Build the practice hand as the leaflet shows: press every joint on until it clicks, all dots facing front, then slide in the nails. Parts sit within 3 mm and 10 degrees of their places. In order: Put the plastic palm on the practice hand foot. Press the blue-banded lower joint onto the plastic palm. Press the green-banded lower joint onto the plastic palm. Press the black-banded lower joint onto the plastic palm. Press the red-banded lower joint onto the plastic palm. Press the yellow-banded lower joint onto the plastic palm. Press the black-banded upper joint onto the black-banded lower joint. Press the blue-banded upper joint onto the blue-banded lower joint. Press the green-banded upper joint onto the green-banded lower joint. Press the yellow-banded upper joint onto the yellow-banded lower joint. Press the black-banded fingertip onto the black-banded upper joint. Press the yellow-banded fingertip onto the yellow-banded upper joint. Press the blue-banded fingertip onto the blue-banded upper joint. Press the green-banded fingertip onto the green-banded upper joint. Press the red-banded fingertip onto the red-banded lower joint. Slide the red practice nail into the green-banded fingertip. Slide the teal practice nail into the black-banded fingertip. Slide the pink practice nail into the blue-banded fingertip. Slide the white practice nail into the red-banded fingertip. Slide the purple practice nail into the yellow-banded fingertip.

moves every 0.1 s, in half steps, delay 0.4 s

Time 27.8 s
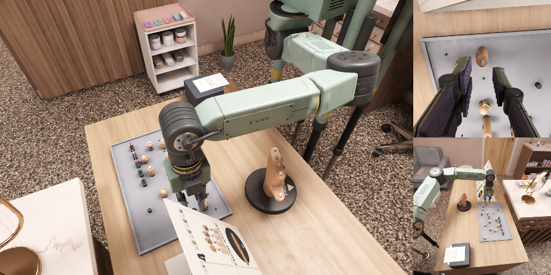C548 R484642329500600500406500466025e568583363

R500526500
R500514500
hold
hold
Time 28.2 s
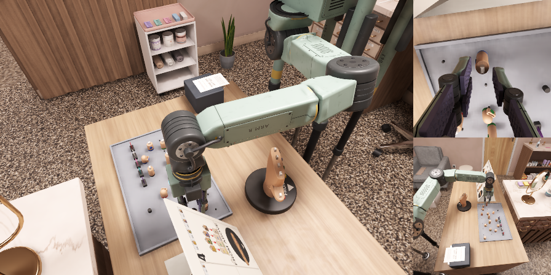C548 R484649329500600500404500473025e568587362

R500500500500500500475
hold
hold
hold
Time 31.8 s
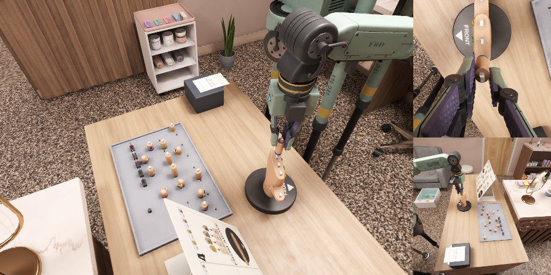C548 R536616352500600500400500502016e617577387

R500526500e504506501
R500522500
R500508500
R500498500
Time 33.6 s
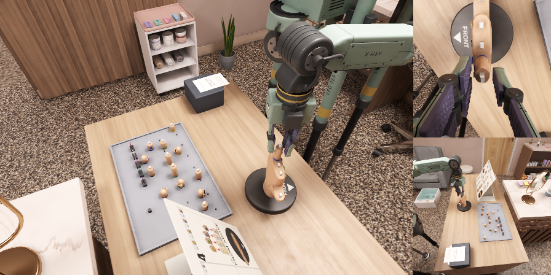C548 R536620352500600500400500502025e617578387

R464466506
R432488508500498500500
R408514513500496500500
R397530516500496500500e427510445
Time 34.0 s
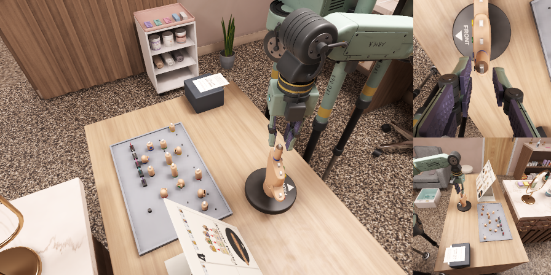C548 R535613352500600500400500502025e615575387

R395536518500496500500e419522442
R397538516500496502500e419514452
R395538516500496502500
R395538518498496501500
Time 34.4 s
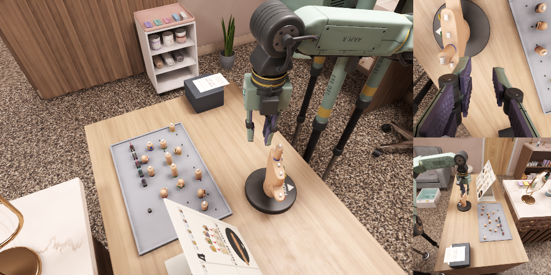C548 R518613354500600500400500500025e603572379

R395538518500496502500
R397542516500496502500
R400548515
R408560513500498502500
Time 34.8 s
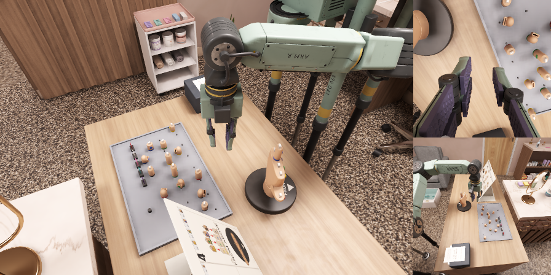C548 R497621358501600500400501497025e585574370

R422568510500498502500
R449566508
R474554504
R492532500
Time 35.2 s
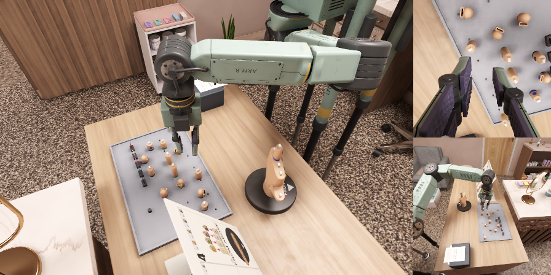C548 R476631361501600500400501495025e566577365

hold
hold
hold
hold
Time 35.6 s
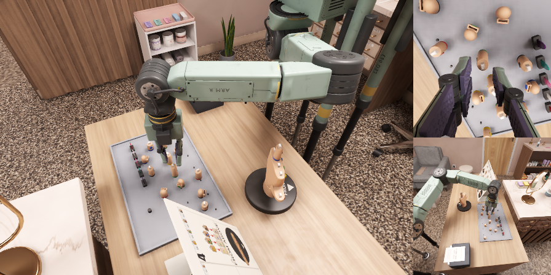C548 R469642362500600500400500495025e560581363

R500520498
R501538496
R500546498
R500538500
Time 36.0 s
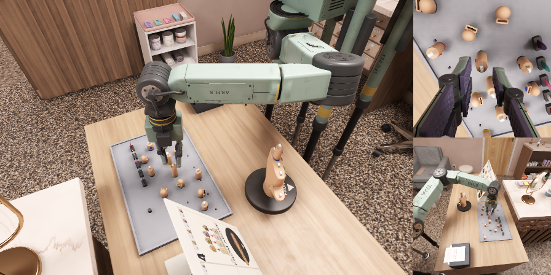C548 R469642362500600500400500495025e560582363

R500526500
R500514500
hold
R502502500
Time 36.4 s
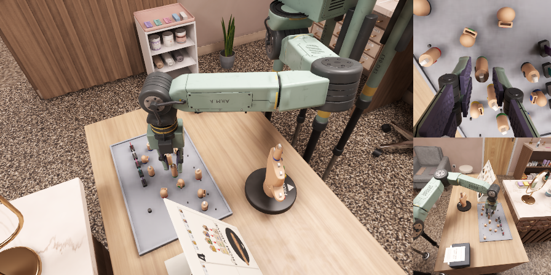C548 R469650361500600500400500495025e560586362

R500500500500500500475
hold
R500500500
hold
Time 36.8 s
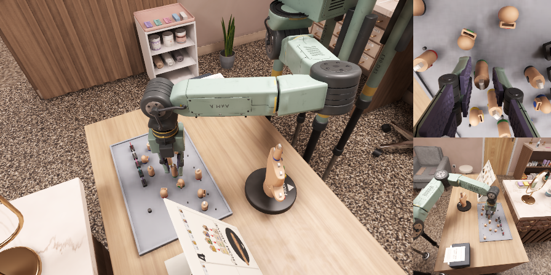C548 R469652362500600500400500495025e560587361

hold
hold
hold
hold
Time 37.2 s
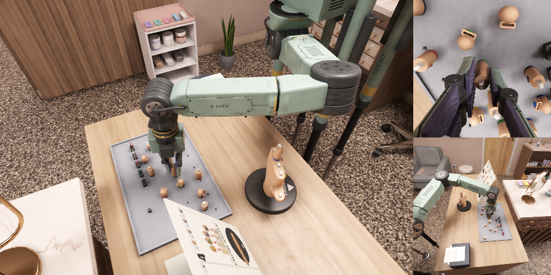C548 R469652362500600500400500495015e560587361

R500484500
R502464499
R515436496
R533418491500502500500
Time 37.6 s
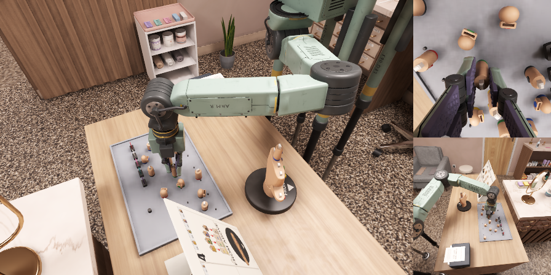C548 R469652362500600500400500495015e560587361

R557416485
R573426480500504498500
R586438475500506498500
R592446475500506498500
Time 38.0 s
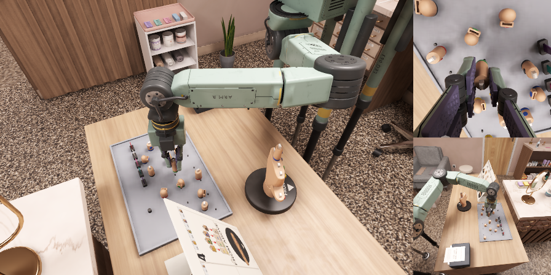C548 R473640361500600500400500495015e563581363

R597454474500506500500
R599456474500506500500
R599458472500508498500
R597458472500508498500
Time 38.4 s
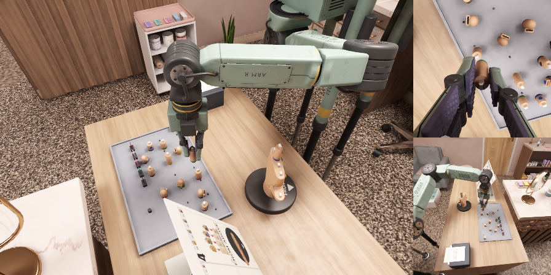C548 R489627356500600499400500499016e579576367

R597458472500506498500
R599458472500506498500e567494539
R599458474500506498500
R592462475500506498500
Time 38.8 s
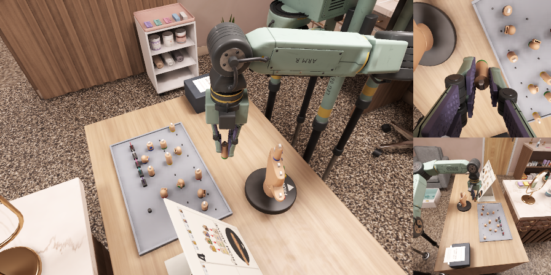C548 R509618351499600499400499504015e595576373

R573476480
R551492485500502498500
R527500492
hold
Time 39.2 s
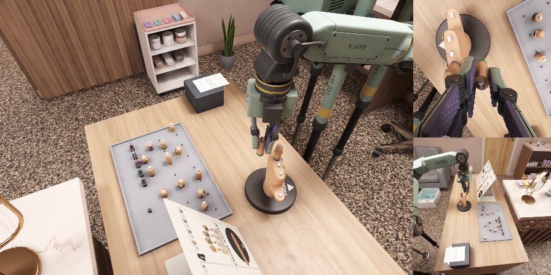C548 R529609346500600499400500508015e608575381

hold
hold
R498524501502512500500
R500544502501522502500e513512505
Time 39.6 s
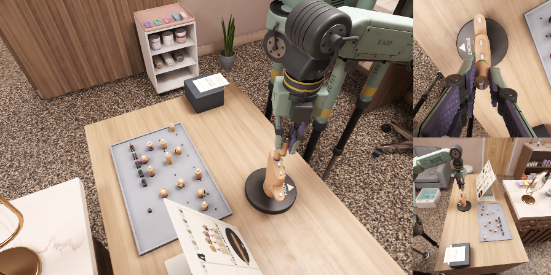C548 R536608344500600500400500509015e612576383

R500548500500518502500e514500512
R502538499500508500500e510494511
R500528500
R500524500
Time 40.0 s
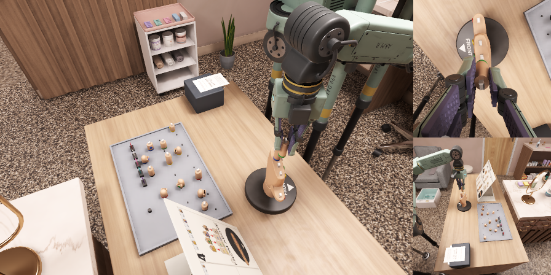C548 R536612344500600500401500517015e613578383

R500522500
R500526500
R500526500
R500520500
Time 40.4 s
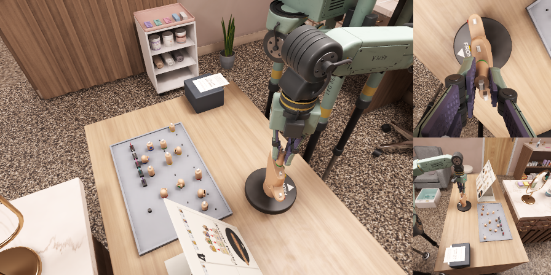C548 R536618344500600500402500520015e614578385

R500508500
R500500500
R500498500
hold
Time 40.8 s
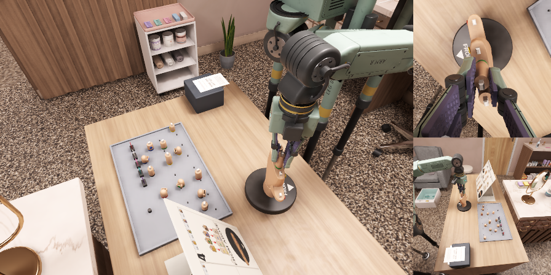C548 R536620344500600500402500520015e615579384

hold
hold
R500500500500500500510
R500502500
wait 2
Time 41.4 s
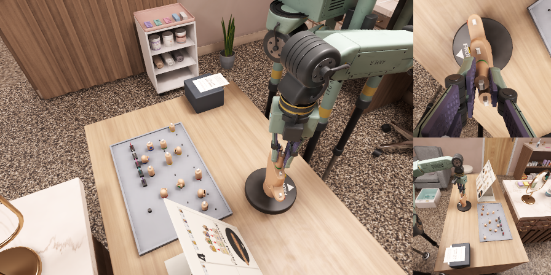C548 R536620344500600500402500520015e615579384

R500498500
R500490500
R500480500
R500466500
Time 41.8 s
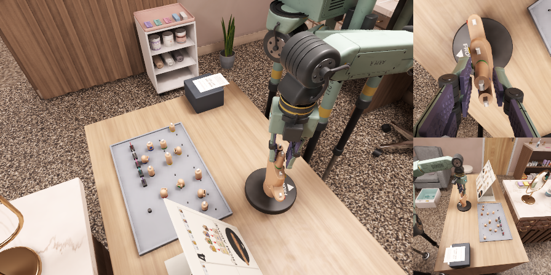C548 R536620344500600500402500520025e615579384

R496458501
R481456504500496500500
R461464509500492500500
R433490515500486500500
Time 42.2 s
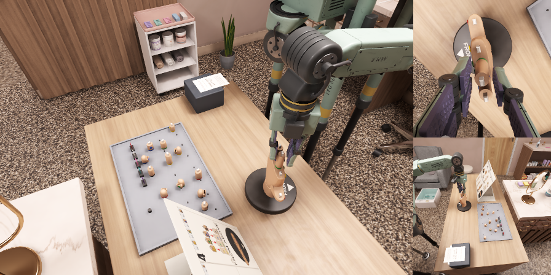C548 R536617344500600500402500520025e614577385

R407516521500482500500
R393534524500478500500e429508452
R391538525500476500500e423516451
R393540524500474500500
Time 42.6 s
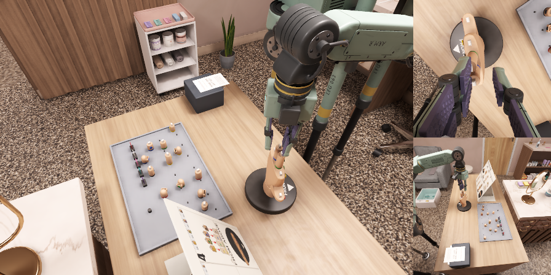C548 R528610346500600500401500515025e608572382

R393540524500472500500
R393540524500472502500
R393540524500472502500
R393538524500474502500
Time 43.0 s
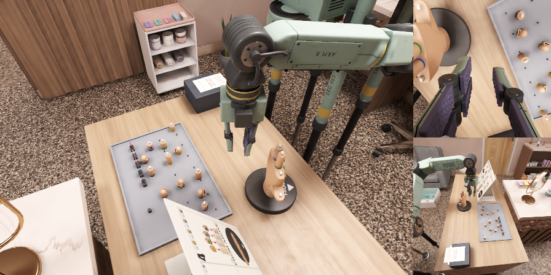C548 R506617350501600501400501498025e592573373

R393538524500474502500
R391540525500474502500
R393542524500474502500
R398544523500478502500
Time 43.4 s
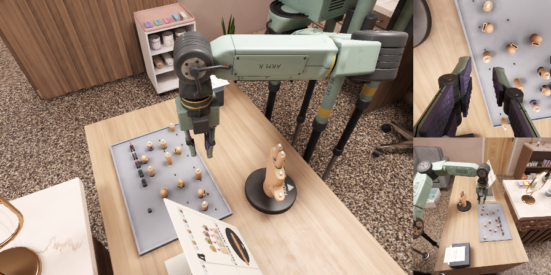C548 R485625355501600501402501478025e573573367

R405548520498480501500
R428550516498486501500
R458546511500492502500
R483530502
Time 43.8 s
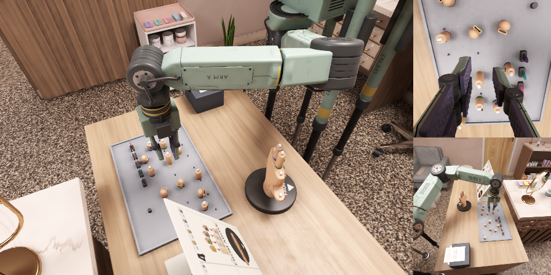C548 R463634360501600501408501461025e553576365

hold
hold
hold
hold
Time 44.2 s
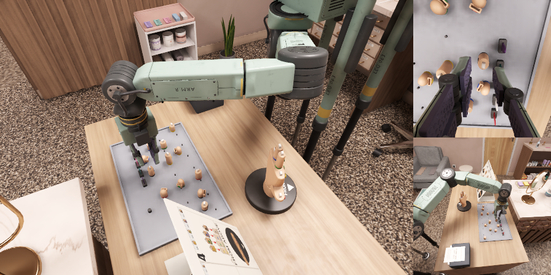C548 R452642363501600500411501455025e543579365

R500528498500506500500
R500554498498512500500
R502560499
R502542500500504500500
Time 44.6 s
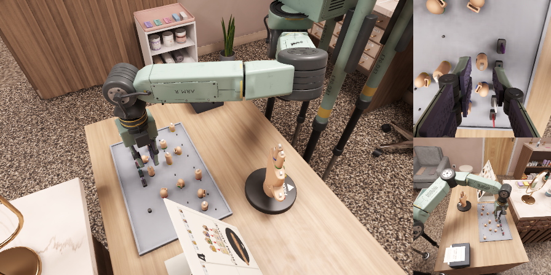C548 R452643362500600500411500455025e543580365

R500526500
R500514500
R500506500
hold
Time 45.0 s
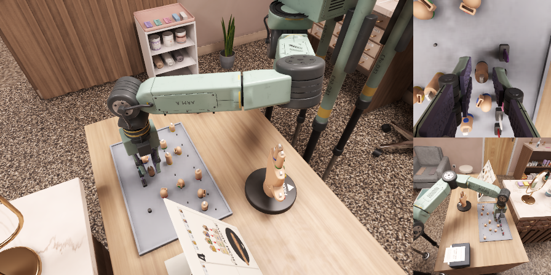C548 R453653362500600500408500460025e543585363

hold
R500500500500500500475
hold
hold
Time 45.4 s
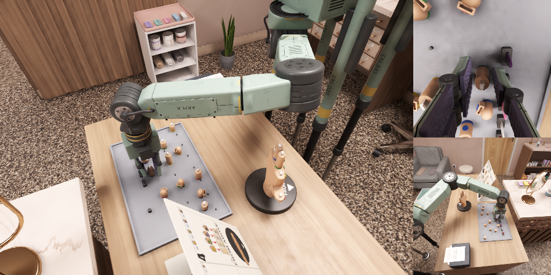C548 R453655362500600500408500460025e543586363

hold
hold
hold
hold
hold
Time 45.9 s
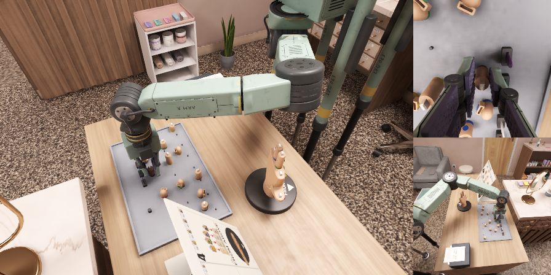C548 R453655362500600500408500460016e543586363

R500482500
R506462499
R532440497500504500500
R559432494500506500500
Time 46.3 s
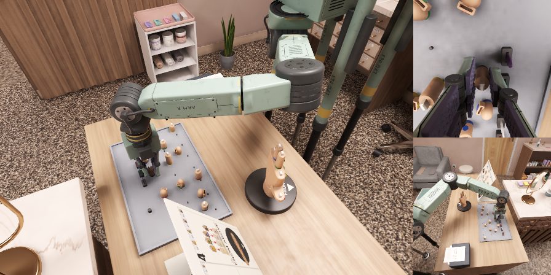C548 R453655362500600500408500460015e543586363

R582436491500510500500
R595444492500512500500
R601450491500514498500e598498501
R603450490502514499500e596510503
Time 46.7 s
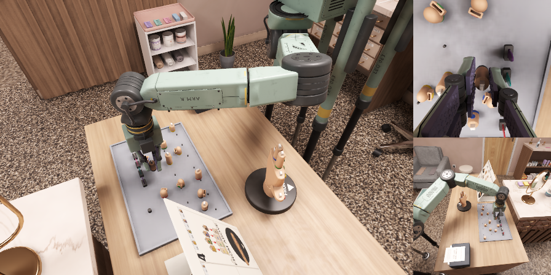C548 R458644361500600499407499462015e549580364

R605452490502514499500
R603452490500514498500
R601452491500514498500
R603452490500516498500
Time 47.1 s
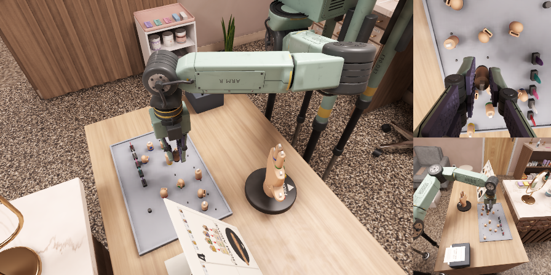C548 R478633360499600499404499471015e569578364

R605452490502516499500
R603452492502516499500e582482544
R603450490500514498500e579482550
R603450490500514498500e573492548
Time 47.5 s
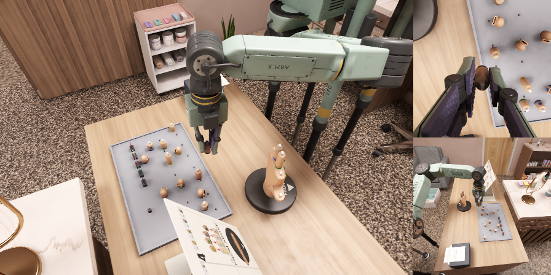C548 R500623358499600499402499481015e589577370

R599458491500512498500
R595466490500512498500
R574488493500508498500
R548510495e535504527
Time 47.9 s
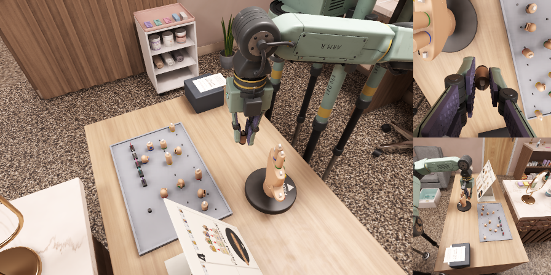C548 R521613356499600499400499491015e606575380

R521516497500502498500e518494519
Re506492510
hold
hold
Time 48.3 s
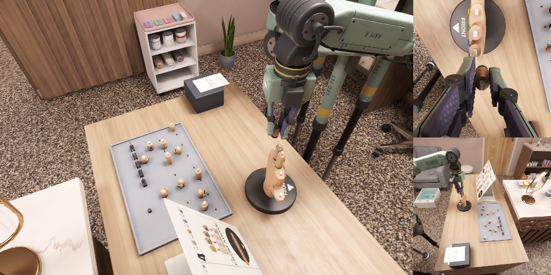C548 R536610355499600499400499497015e616577387

R500522502502500500500
R498542501502498500500
R498548501
R498538500
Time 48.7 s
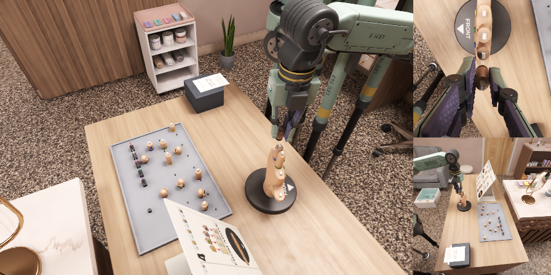C548 R536611355500600499400500498015e617576388

R500530500
R500524500
R500522500
R500524500
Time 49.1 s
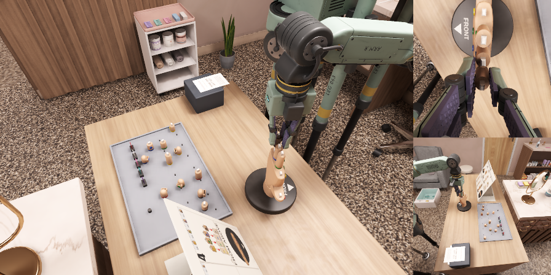C548 R536619355500600500400500497015e618580387

R500526500
hold
R500508500
R500498500
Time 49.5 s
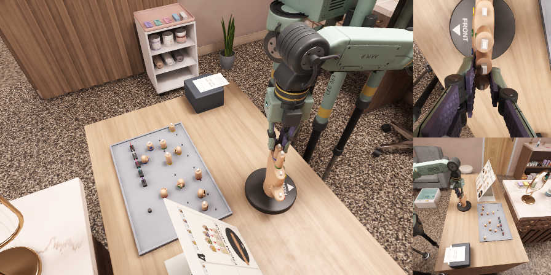C548 R536623355500600500400500497015e619582387

R500496500
hold
hold
R500498500
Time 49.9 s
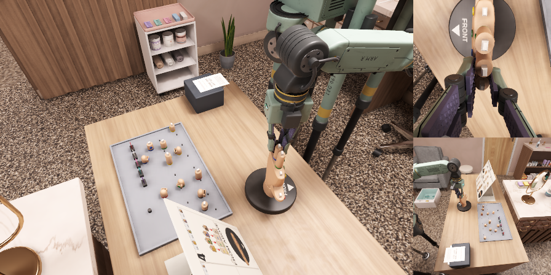C548 R536623355500600500400500497015e619582387

R500500500500500500510
R500500500500500500509
hold
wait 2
R500492500
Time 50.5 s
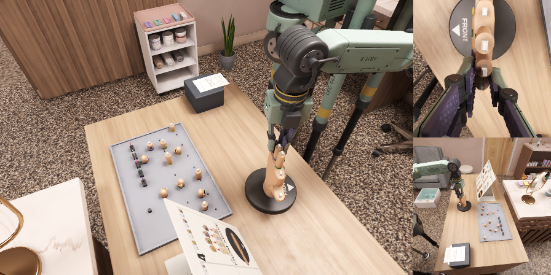C548 R536623355500600500400500497017e619582387

R500484500
R500472500
R498460500e495474505
R492450500500494500500
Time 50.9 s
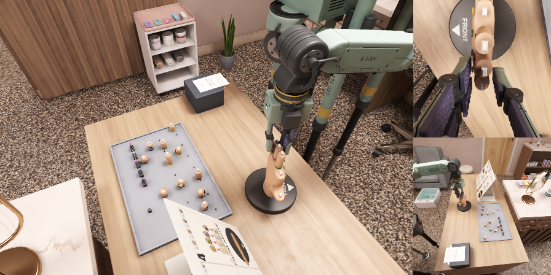C548 R536623355500600500400500497025e619582387

R481448502500484500500
R458466504502460500500e464464487
R437494505502434500500e453474474
R429520505500418498500e450484469
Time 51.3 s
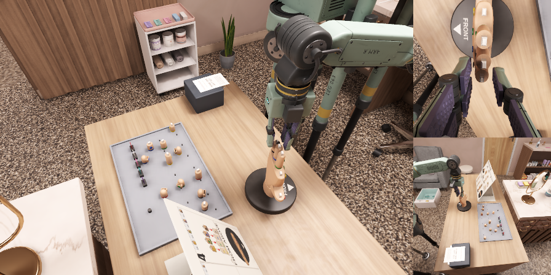C548 R536616355500600500400500497025e617577387

R427538505500412498500e450504461
R429548505500410500500e451504466
R429552505500408502500e452500470
R433552506500408500500e452508468
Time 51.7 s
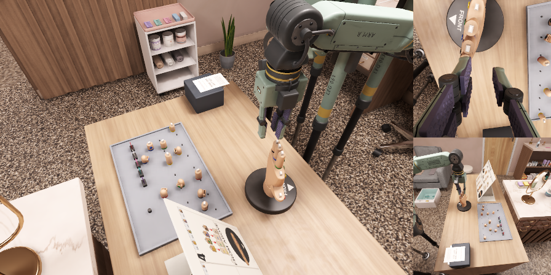C548 R526611356500600501407500463025e608571383

R433552506500406500500e448514467
R433554506500408500500e445526464
R428556507498408501500e442518469
R424560508500410502500e438520469
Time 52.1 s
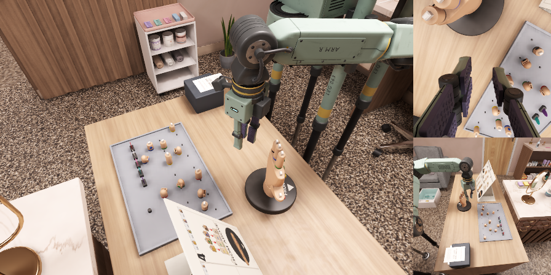C548 R512621357500600501448501415025e598572376

R429558505500418500500e438530469
R444552503500438500500e448530475
R462544503498462501500
R481524502498482501500
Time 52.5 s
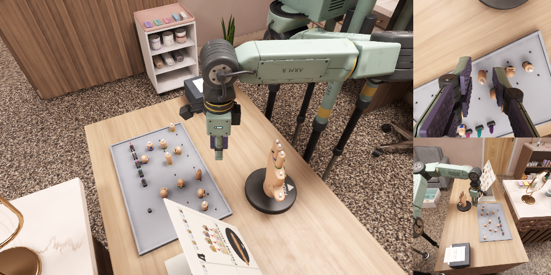C548 R499631358500600501503501400025e588575370

hold
hold
hold
hold
